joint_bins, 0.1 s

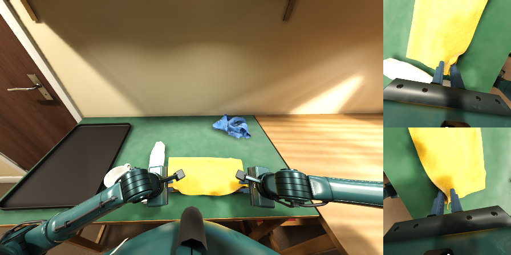R joints 65 68 -99 139 -145 61 -3, 349 -192 827, 42 19 -89, 91 -9 41, 16. L joints 22 34 -54 134 22 -91 159, 353 83 825, 42 -22 -88, -91 -9 -41, 16. Torso joints 373. Base. Head 0 40. Camera 114 0 1311, 77 0 -64, 0 -100 0

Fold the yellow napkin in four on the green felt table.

129 128 128 128 132 128 126 37 125 126 132 128 130 125 125 37 128 128 128 128 128 128
